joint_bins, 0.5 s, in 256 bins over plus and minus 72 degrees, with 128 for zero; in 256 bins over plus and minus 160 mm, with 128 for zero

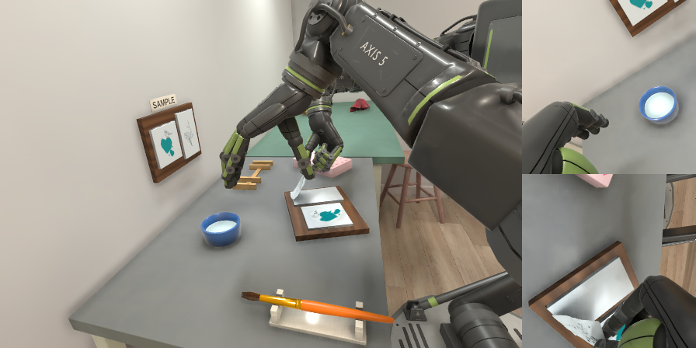R joints 72 44 -77 111 -87 70 34, 445 -65 82, 51 64 -58, -72 -5 -69, 0, tips 14 40 125, 17 52 126, 6 44 71, -10 40 63, -21 39 57. L joints 70 41 -55 116 50 -98 58, 498 162 173, 0 0 -100, -100 0 0, 96, tips 15 12 123, 21 -106 124, 4 -106 125, -13 -107 122, -28 -104 102. Torso joints 281. Base. Camera 433 568 341, 18 -91 -38, -98 -15 -11

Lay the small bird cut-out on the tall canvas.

122 133 125 138 119 123 133 1 128 128 128 128 128 128 128 128 128 128 128 128 128 128 128 128 128 128 128 128 128 128 255 128 128 128 128 128 128 128 128 128 128 128 128 128 128 128 128 128 128 128
